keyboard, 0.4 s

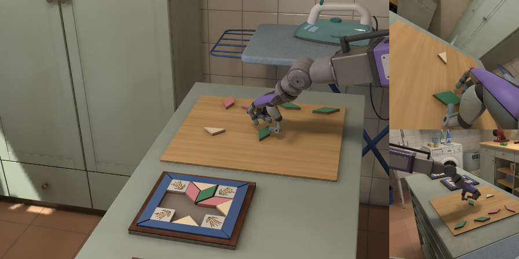R 167 788 1432, -1 100 0, -69 0 72, 21, tips 17 20 106, 17 75 105, 6 36 87, -8 31 78, -18 32 70. Base. Camera 814, -2 48 88, 100 4 0

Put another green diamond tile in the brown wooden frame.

> d1 f10 s1
